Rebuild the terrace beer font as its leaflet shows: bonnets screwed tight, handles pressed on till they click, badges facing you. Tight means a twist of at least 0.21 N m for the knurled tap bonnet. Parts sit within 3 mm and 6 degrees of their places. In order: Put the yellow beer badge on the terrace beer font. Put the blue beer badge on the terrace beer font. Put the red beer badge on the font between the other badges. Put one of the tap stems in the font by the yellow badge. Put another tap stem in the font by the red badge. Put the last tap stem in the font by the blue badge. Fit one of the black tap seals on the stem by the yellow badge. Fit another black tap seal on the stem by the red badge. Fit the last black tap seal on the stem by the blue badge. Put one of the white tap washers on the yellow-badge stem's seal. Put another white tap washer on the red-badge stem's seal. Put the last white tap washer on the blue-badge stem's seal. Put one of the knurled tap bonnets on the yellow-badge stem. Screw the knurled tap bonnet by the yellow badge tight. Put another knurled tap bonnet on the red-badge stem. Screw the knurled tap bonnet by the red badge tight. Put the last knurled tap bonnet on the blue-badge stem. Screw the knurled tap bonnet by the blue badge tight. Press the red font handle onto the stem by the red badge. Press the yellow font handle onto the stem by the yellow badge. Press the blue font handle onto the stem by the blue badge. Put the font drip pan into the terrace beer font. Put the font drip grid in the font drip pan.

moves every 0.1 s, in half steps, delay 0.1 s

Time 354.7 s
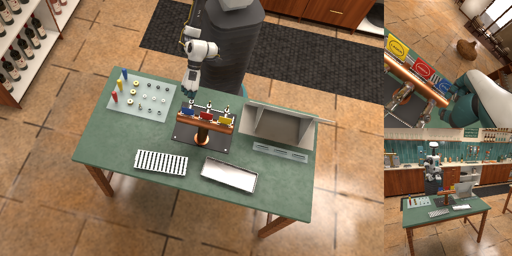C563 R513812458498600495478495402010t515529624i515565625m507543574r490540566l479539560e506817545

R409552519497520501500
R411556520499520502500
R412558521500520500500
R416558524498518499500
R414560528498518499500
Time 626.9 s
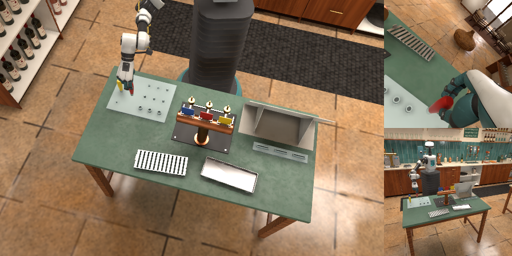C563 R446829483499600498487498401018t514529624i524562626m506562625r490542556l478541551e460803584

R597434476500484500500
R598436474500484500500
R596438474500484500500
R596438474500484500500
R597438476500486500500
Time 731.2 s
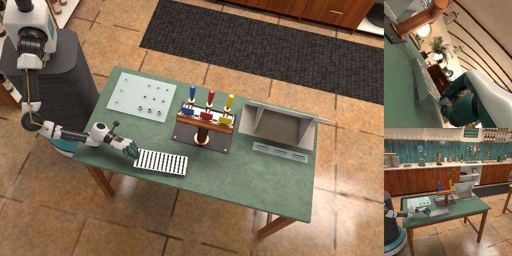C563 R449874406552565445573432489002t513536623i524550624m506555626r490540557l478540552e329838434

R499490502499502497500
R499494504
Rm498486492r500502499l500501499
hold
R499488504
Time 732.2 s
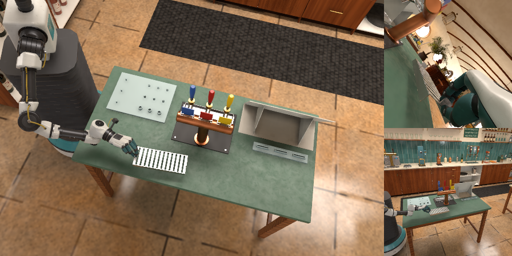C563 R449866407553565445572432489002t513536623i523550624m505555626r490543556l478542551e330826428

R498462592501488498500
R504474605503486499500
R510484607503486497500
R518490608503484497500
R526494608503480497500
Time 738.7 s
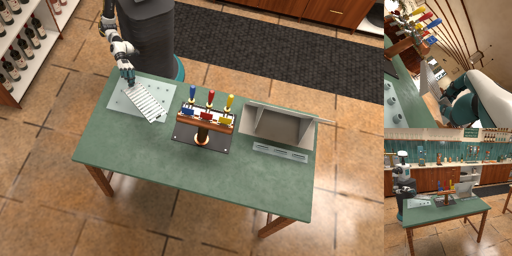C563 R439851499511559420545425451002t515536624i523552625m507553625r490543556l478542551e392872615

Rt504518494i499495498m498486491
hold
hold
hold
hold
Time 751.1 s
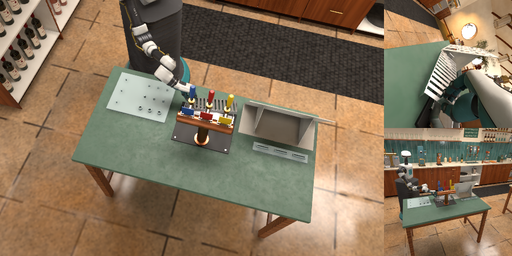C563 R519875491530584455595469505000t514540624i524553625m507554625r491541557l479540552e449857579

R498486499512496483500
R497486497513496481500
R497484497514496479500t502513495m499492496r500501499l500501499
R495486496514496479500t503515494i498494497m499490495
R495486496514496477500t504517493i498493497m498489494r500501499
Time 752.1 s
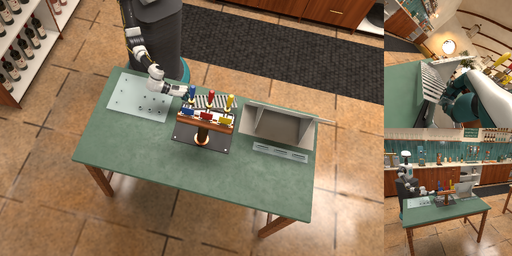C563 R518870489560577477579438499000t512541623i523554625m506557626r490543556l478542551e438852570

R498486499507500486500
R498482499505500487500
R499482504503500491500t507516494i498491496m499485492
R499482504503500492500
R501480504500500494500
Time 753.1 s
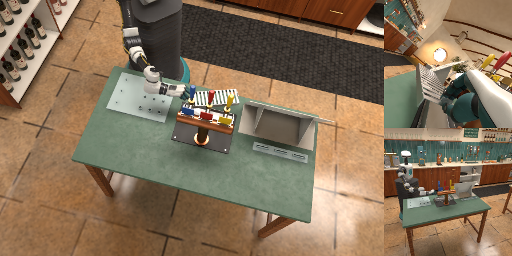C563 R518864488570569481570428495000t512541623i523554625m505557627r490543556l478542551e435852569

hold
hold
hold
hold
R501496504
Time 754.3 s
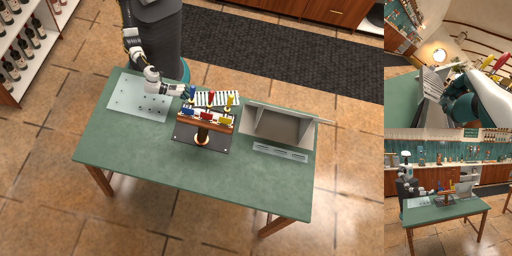C563 R518864488570569481569428494000t512541623i523554625m504557626r490543556l478542551e434852569

R491496490499510496500t507516494i498490496m501484490
R489496488501512496500
R488498485501514498500
R486500485501514498500
R486504485501514496500
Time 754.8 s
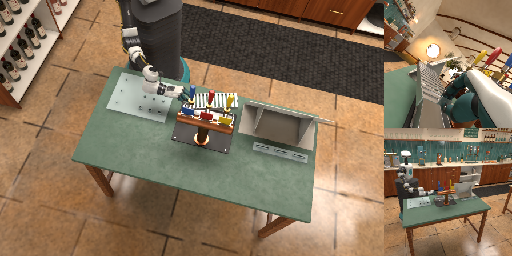C563 R515864484568568474568427487000t514541623i523554625m510556626r490543556l478542551e432854570

R486504485501514496500
R488504485501514498500
R488504485501514498500
R491502490501512498500
R492502493501510498500t506516494i499492497m495483490
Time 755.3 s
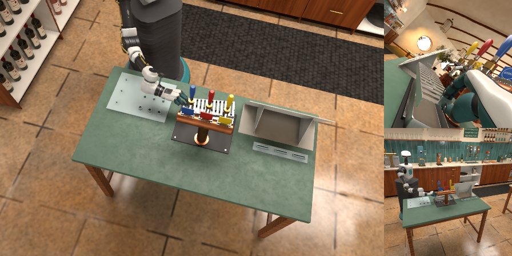C563 R511867479566568467564427478000t514541623i523554625m510556626r490543556l478542551e431855572

R498500495499506497500
R499498497499504497500
hold
hold
hold
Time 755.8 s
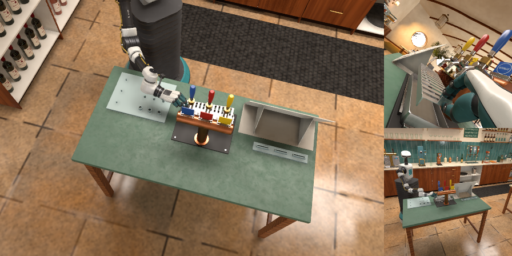C563 R510868477565567464563426475000t514541623i524554625m509556626r490543556l478542551e431855572

R499498502503500499500
R500502500504504499500m496482489
R500504500504504499500
R501506503
R501506504t507516494m499484489
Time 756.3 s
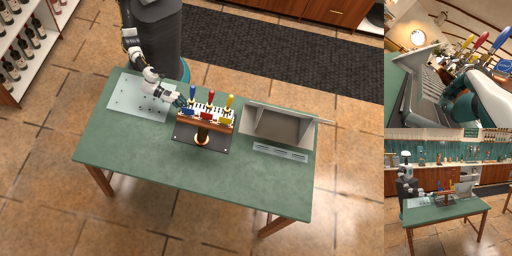C563 R510869477564569465563427472000t513540624i524554625m505555626r490543556l478542551e432855572

R501506504
R502504507i497490496m500486491
R501500511
R501500511
R499500508
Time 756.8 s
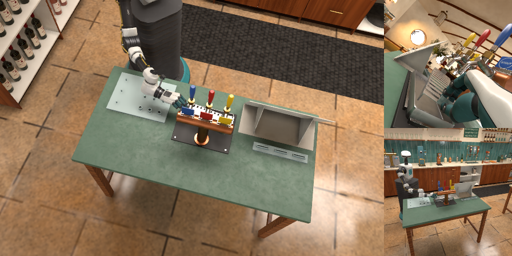C563 R510871478564569465563427472000t515540624i523555626m505554625r490543556l478542551e432856573

R498504506500500500500t504516494m501487492
R499508504
R499510502
R499508502500498500500m496486491
R499506502
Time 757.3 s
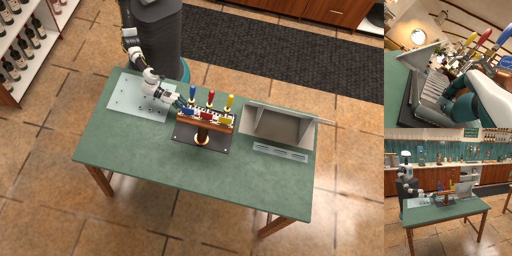C563 R510874478564569465563428472000t515540624i523555625m509555625r490543556l478542551e432856573

R502502501504498506500
R505502498509500511500m502486492
R508500496512500515500
R508500496513500513500t503515495i498489495
R503502499508500507500
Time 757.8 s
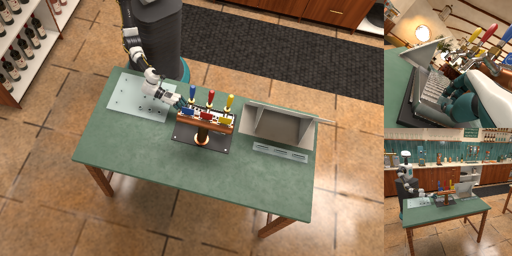C563 R511874477558576470569435468000t515541623i524556626m503555625r490543556l478542551e436854571

R499496502497500497500t501514495i498488495
hold
hold
hold
hold
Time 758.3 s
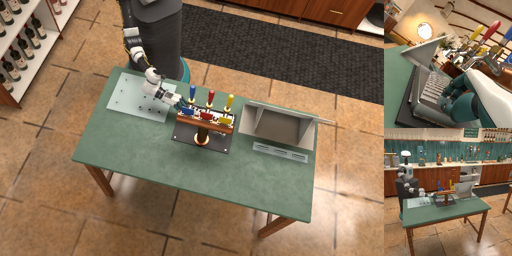C563 R511874477558576470569435468000t515541624i525556625m503555625r490543556l478542551e435854571

hold
R501496504t500514495m502485491
R501494504
R501492504499498497500
R501490504499496496500
R499486504499492496500t499514495i497487495
R499488502499490496500
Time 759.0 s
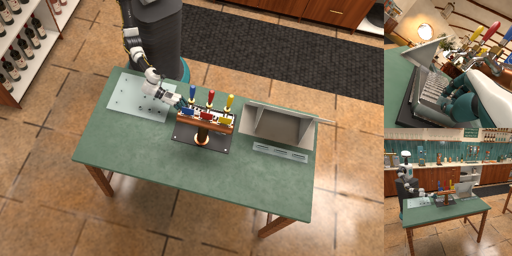C563 R510873477559575471569434469000t516540624i525556626m501552623r490543556l478542551e434853570

R499492502502486494500t496515494i496486494m503493495
R499494502503486497500
R499494504503484497500
R501496504503484499500i496486494m500494496
R501496504503486499500
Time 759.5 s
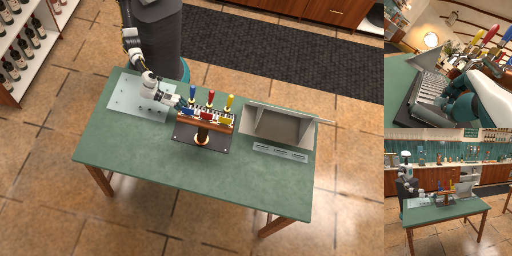C563 R510873477564574480570433477000t515541624i525556626m506550622r490543556l478542551e434847564

R500496506501490498500m500495497
R500496506500492500500
R500496506
hold
Rt496515494i496485493m499496498
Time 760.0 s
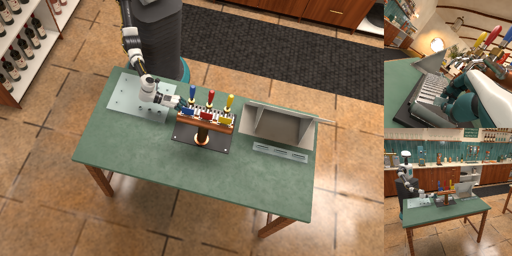C563 R510872477565574485572433481000t515541624i524556626m506550622r490543556l478542551e435844561

hold
hold
R501498504502498501500
R501498503503498503500
R501500503506498506500
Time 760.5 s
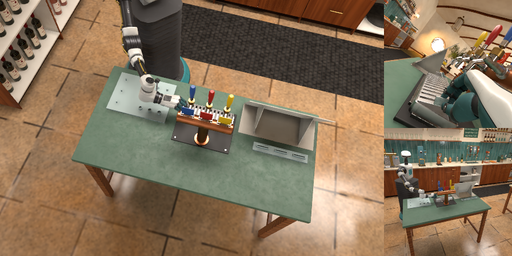C563 R510873477564575487573434480000t514541624i523556625m505550622r490543556l478542551e436843561

R501500503507498509500
R499500502507498509500
R499500502507498509500
R500502500507500509500
R500502500507500509500
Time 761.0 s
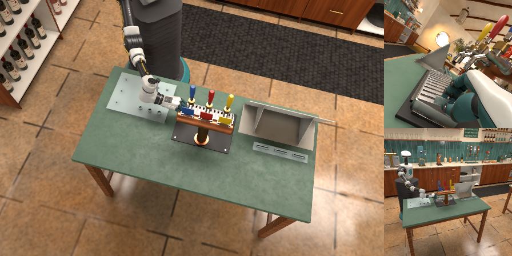C563 R510874476558581493578442477000t514541623i523556625m505550622r490543556l478542551e439838558

R500500500507500509500t496514494i498484493m501497499
R500500500507500509500
R500500500506500508500
R499500502506500506500
R499498502504500506500m500498499
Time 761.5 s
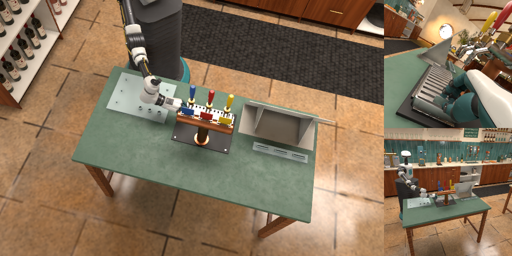C563 R510876475552585498582450472000t513541623i526555625m506550623r490543556l478542551e443833556

R499498504502500505500
hold
hold
R501498504499500502500t498510496i496488495m500499499
Rt499503499i498496499m500499500
Rt500499500i500501500m500501500
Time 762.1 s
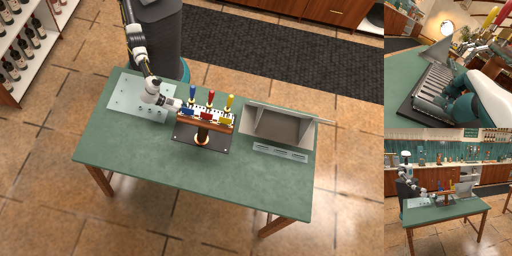C563 R510876475550587500583452471000t513542623i526555625m506551623r490543556l478542551e444831555

Rt500496500i500503500m500503500
Rt500494500i501504499m500505499
Rt500479501i501514499m500516500r500500503l500498504
Rt501471501i498518499m500525501r500499504l500499503
Rt502468501i499514500m500524501r500498507l501498506
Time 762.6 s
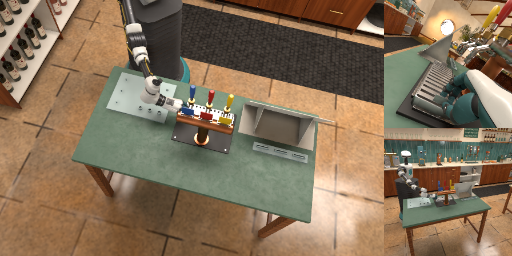C563 R510876475550587500583452471010t514538622i527565625m506561623r490542557l478541552e444831555

Rt502470501i498506500m500511501r500499504l501499503
Rt501493501i499500501m500500502r500500504l500500502
Rt499506501m500496501r500500502l500500502
Rt499511501r500500502
Rm500499500r500500502
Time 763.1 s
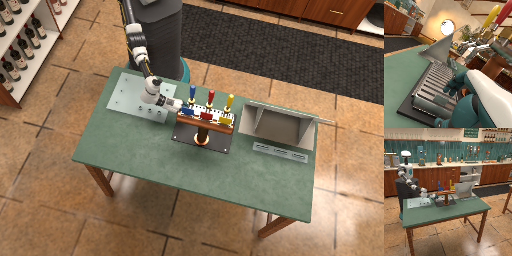C563 R510876475550587500583452471046t515514624i524575626m506575625r490541564l478540557e444831555

Rr500500502l500500502
hold
Rr500499501
R499492504
R499478504l501500500
R498462506
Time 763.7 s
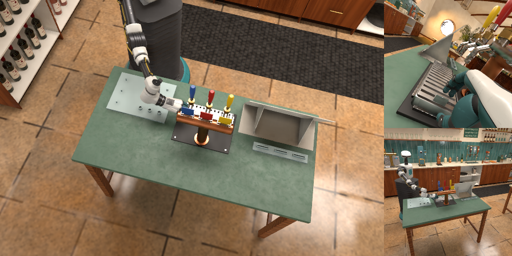C563 R510876475550587500583452471040t515519624i524574626m506574625r490540566l478539559e443832555

R494456511498504499500
R486456516496508499500
R474464525495514496500
R466470533491516495500
R458474543489520494500
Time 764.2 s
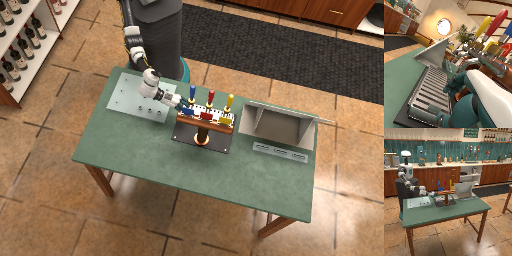C563 R506866478551586493580450467040t515519624i524574626m506574625r490540566l479539559e434847564

R451470549489524494500
R447470556489526494500
R445466568487528494500
R444464578487530494500
R454464586487530494500
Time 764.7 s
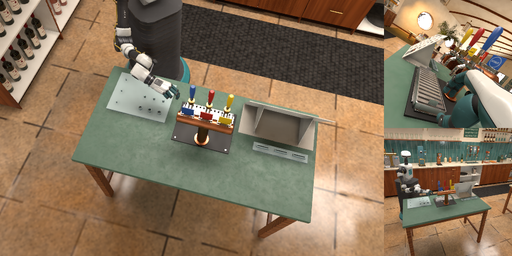C563 R492858491551581472568442455040t515519624i524574626m506574625r490540566l479539559e414863583

R468468580489526494500
R481478561491520495500
R489488538494512498500
R496496518498506499500
hold
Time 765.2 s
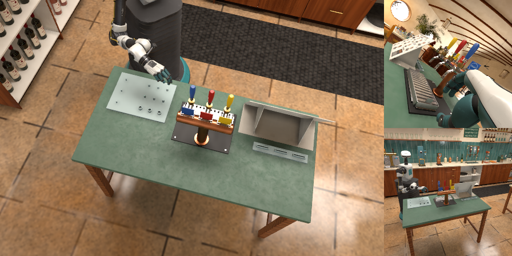C563 R485852507548577457557436449040t515519624i524574626m506574625r490540566l479539559e410870598

hold
hold
hold
hold
hold
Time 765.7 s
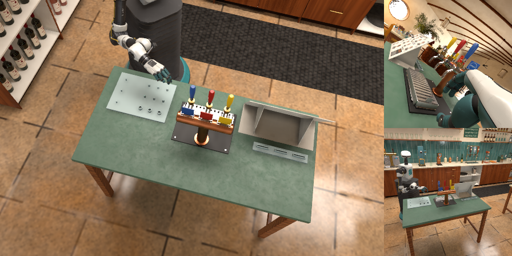C563 R485853507548577457557436448040t515519624i524574626m506574625r490540566l479539559e410870598

hold
hold
hold
hold
hold
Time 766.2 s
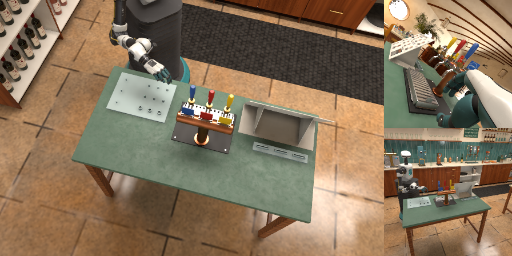C563 R485853506548577457557436448040t515519624i524574626m506574625r490540566l479539559e410870598

done
